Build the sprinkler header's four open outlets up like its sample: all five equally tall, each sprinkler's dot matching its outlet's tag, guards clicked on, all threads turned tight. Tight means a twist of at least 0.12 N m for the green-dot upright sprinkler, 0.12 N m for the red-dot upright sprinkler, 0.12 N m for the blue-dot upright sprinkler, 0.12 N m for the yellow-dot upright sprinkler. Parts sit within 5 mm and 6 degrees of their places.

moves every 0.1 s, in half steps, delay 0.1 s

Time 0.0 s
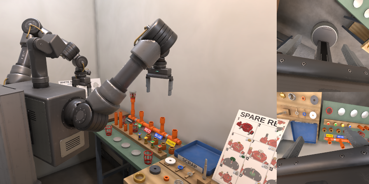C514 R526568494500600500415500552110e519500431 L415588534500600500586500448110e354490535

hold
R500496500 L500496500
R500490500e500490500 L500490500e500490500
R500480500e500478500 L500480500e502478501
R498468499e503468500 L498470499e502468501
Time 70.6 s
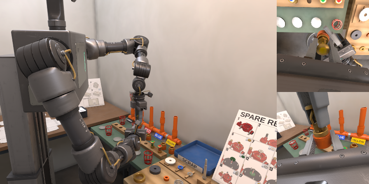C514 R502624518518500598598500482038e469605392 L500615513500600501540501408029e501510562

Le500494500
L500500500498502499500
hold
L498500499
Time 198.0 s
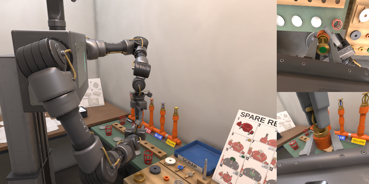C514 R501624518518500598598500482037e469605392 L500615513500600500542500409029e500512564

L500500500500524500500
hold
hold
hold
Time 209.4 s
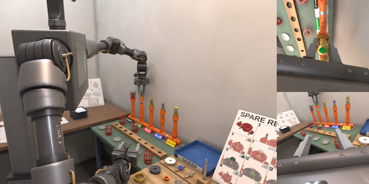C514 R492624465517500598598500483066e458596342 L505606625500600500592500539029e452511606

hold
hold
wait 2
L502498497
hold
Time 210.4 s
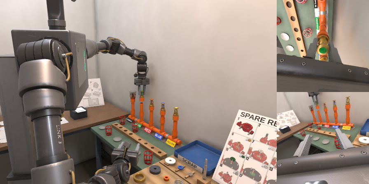C514 R492624465517500598598500483066e458596342 L505606624500600500592500539029e452511606

hold
L498506499
L497516500
L499524502
L499530502
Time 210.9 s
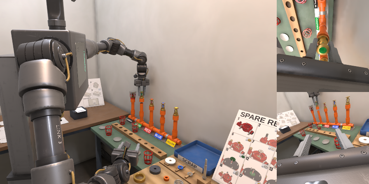C514 R492624464517500598598500483066e458596342 L505609624500600500592500539029e452512606

L500530500
L498528499
L500520500
L500512500
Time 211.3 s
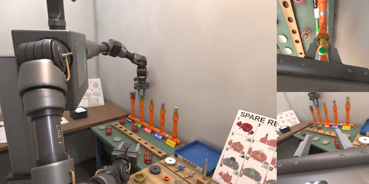C514 R492624465517500598598500483066e458596342 L505615624500600500592500539029e453516605

L501506498
hold
hold
hold
L500502500500500500515
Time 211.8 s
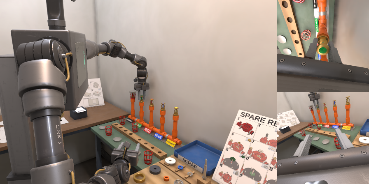C514 R492624464517500598598500483066e458596342 L505616624500600501592500539029e454516605

hold
hold
hold
hold
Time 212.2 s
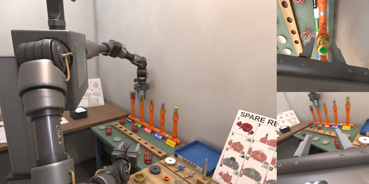C514 R492624464517500598598500483066e458596342 L505617624500600501592500539044e454517605

hold
L498492499
L498482499
L500464500
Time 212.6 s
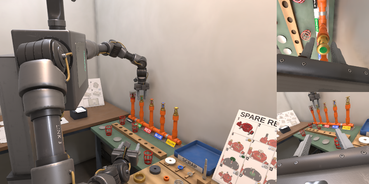C514 R492624464517500598598500483066e458596342 L505616624500600501592500539044e454516605

L500442500
L500420500497498500503
L498404499e486454502
L497398500500498500506e487450500
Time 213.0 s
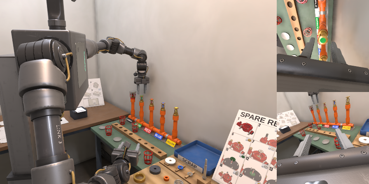C514 R492624465517500598598500483066e458596342 L505602624501600499592500540047e451511606

L498396503502496501500e490450497
L496406505
L495422506499498502500e498460493
L493444510500498500500e499464494
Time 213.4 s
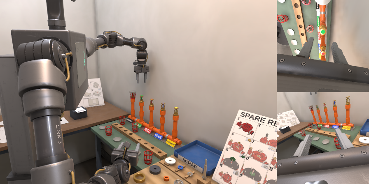C514 R492624464517499598598500483066e458596342 L504580625501600500591500542050e448501606

L491468516500498500500
L483496522500498500505
L473524532
L458546539502498501508
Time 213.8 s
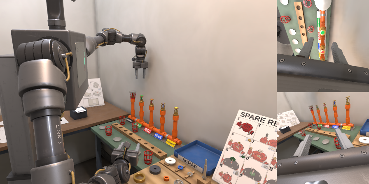C514 R492624464517499598598500483066e458596342 L501575629501600500590499543050e446496606

L443562540500496500500
L430568533500496500503
L420566523500496500500
L418562509500496500500
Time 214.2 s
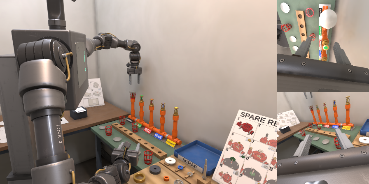C514 R492624465517500598598500483066e458596342 L488589637500600500589500545061e438503609

L424556495500496500500
L431546488500498500504
L444536488500498500500
L460538490
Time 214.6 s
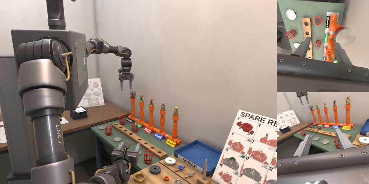C514 R492624465517500598598500483066e458596342 L472600636500600500588500547065e421513612

L473552492500498500500
L480572493500496500504
Re498500499 L486590495e513520500
L491600498500498500500e528524499
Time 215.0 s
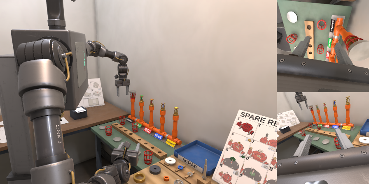C514 R492624464517500598598500483066e458596342 L466613635500600500587500549069e416517613

L491614498500496500500e542528497
L496610499500496500500e549534494
L498598499501496498500
L498588499
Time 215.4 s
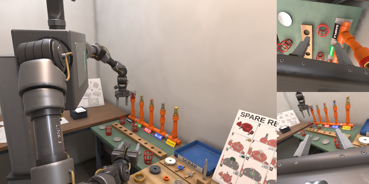C514 R492624465517500598598500483066e457596342 L465636634499600500586501551069e425523612

L501572498500498500500
L500552500500498500500
L498534499
L498516499
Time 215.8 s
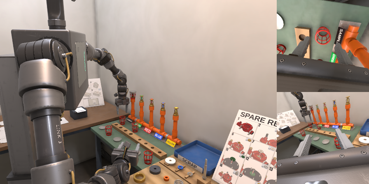C514 R492624465517500598598500483066e457596342 L465651634499600500585501553069e434531610

L500504500
L500500500
hold
hold
L500508500
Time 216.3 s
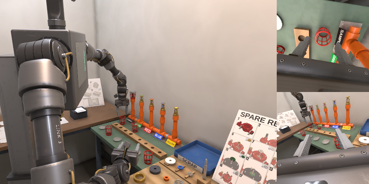C514 R492624464517500598598500483066e457596342 L465652634500600500585500553069e435533609

L500518500
L500532500501500498500
L500544500
L500546500
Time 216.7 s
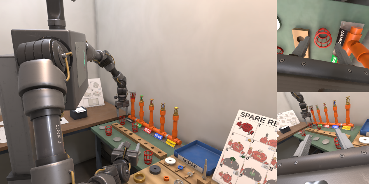C514 R492624464517500598598500483066e457596342 L465656634500600500585500553069e436536609

L500540500
L500530500
L500518500
hold
